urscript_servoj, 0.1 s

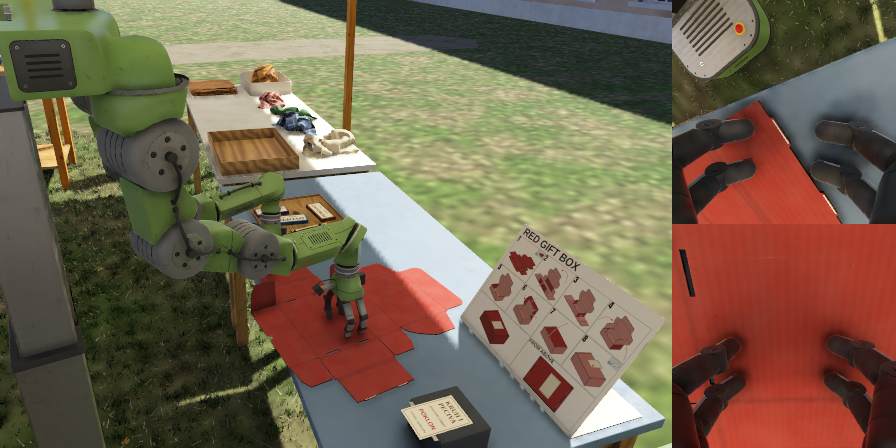R joints -17 7 45 30 30 -98 -43, 532 -55 17, 1 0 -100, 0 100 0, 72, tips 18 -44 146, 18 44 146, -18 44 146, -18 -44 147. L joints 16 12 9 71 52 -126 -96, 467 278 8, -12 -17 -98, 56 80 -21, 45, tips 18 31 131, 18 -30 131, -18 -30 131, -18 30 131. Torso joints 784. Base. Camera -62 -989 848, 46 77 -45, 87 -50 3
servoj([-0.3042, 0.1156, 0.7927, 0.5191, 0.5183, -1.7025, -0.7505]) # right
rq_move(109) # right
set_thumb([0.018, -0.044, 0.146]) # right
set_index([0.018, 0.044, 0.146]) # right
set_middle([-0.018, 0.044, 0.146]) # right
set_ring([-0.018, -0.044, 0.147]) # right
servoj([0.2866, 0.2089, 0.1586, 1.2310, 0.9106, -2.2001, -1.6780]) # left
rq_move(164) # left
set_thumb([0.018, 0.031, 0.131]) # left
set_index([0.018, -0.030, 0.131]) # left
set_middle([-0.018, -0.030, 0.131]) # left
set_ring([-0.018, 0.030, 0.131]) # left
set_torso([0.784])
set_base([0.000, 0.000, 0.0000])

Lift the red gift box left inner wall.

servoj([-0.3034, 0.1246, 0.7688, 0.5104, 0.5078, -1.6833, -0.7587]) # right
rq_move(139) # right
set_thumb([0.018, -0.043, 0.146]) # right
set_index([0.018, 0.039, 0.147]) # right
set_middle([-0.018, 0.045, 0.146]) # right
set_ring([-0.018, -0.042, 0.147]) # right
servoj([0.2771, 0.2115, 0.1433, 1.2246, 0.8825, -2.1574, -1.6979]) # left
rq_move(165) # left
set_thumb([0.018, 0.030, 0.131]) # left
set_base([0.000, 0.000, -0.0001])
